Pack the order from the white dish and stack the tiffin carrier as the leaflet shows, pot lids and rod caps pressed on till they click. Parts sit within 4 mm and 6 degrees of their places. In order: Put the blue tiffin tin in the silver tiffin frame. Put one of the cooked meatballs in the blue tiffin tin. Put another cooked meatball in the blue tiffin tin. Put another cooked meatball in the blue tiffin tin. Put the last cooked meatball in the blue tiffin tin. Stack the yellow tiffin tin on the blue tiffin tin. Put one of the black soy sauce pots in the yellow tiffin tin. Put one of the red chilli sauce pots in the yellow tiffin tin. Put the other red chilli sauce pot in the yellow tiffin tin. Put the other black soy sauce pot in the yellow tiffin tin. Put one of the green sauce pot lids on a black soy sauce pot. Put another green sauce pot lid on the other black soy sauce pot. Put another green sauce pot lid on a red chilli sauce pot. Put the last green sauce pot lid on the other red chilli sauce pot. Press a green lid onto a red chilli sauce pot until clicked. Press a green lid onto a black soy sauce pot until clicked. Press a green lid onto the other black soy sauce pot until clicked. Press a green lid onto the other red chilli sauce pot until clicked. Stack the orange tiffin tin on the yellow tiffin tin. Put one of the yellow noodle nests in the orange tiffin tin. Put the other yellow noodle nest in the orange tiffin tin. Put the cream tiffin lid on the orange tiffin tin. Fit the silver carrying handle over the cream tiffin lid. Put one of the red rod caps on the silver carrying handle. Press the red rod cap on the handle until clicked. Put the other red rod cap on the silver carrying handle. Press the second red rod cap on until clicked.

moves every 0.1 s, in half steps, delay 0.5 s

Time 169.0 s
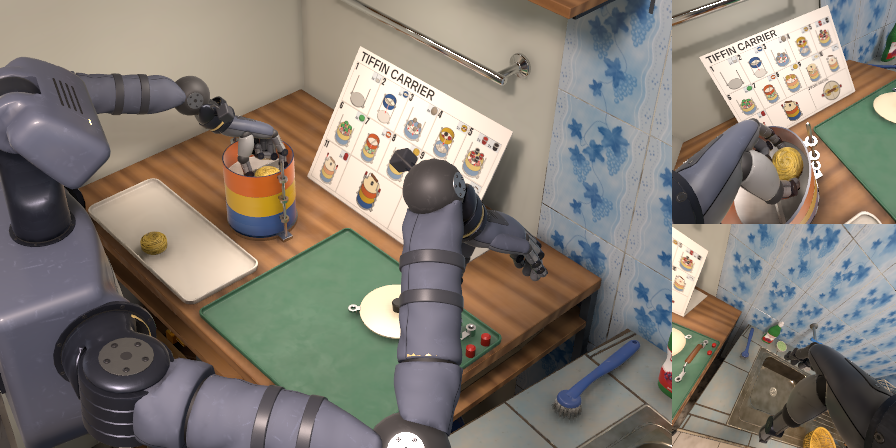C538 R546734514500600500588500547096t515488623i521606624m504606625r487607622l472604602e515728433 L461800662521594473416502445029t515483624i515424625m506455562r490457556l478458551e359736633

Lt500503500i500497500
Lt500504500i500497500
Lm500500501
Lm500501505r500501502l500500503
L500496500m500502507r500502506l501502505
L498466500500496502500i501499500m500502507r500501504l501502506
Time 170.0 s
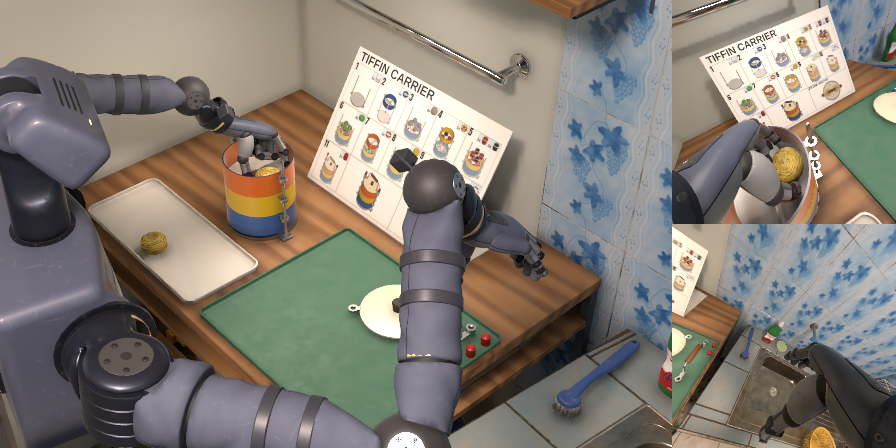C538 R546734514500600500588500547096t515488623i521606624m504606625r487607622l472604602e515728433 L461800662521594473416503445037t515489624i514419625m506456564r490457556l478458552e359736633

L403488473509468516500r500500501
L400500467509468518500l501501501e436448463
L402500463509466518500
L404500460509466516500
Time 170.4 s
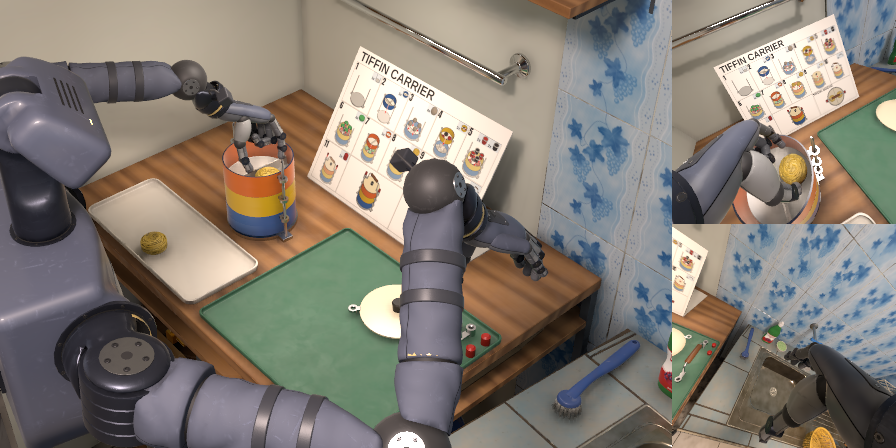C538 R546734514500600500588500547096t515488623i521606624m504606625r487607622l472604602e515728433 L459789662520595476420501440037t515489624i515418625m506457573r490459564l478460557e355731632

L404506460507468518500
L406518460507468518500
L412536462507466518500
L431560471507466518500
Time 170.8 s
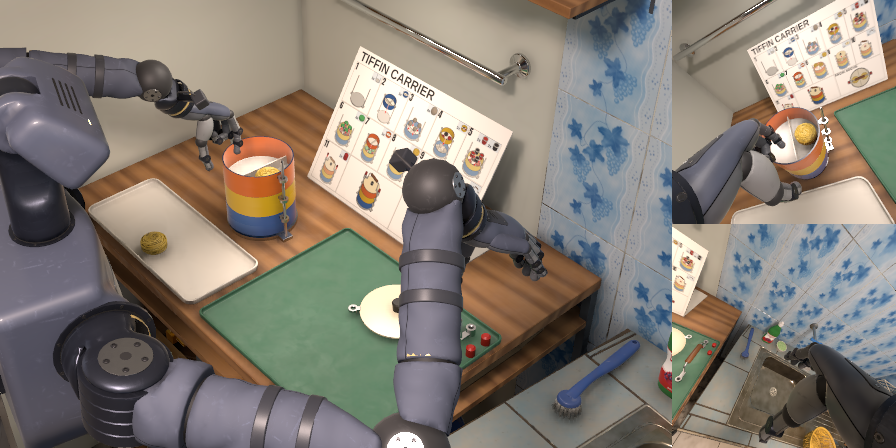C538 R546734514500600500588500547096t515488623i521606624m504606625r487607622l472604602e515728433 L438785657512598487437497423036t515489624i515418625m506456574r490460566l478460559e340719625

L451582480509468518500
L473596487509468518500
L492600494507468518500
L500588498507474516500
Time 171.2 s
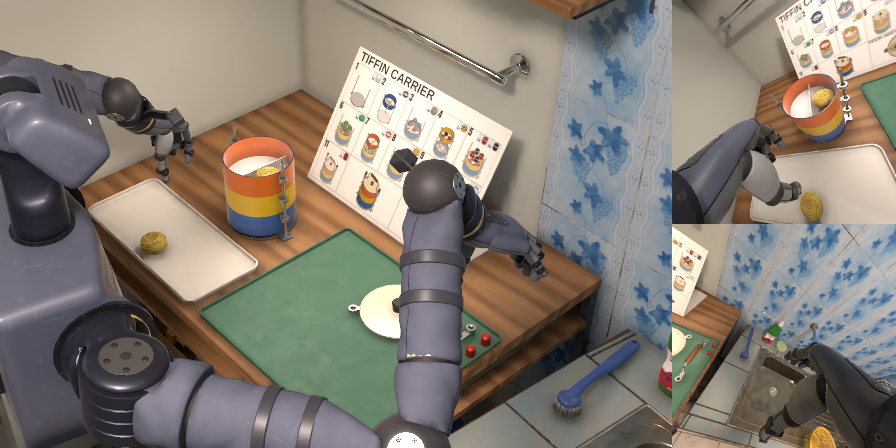C538 R546734513500600500588500547096t515488623i521606624m504606625r487607622l472604602e515728433 L417787649503600495458497409036t515489624i515418625m506456574r490460566l479461559e330709616

L502568498507480512500
L502538498504488506500
hold
L498502500
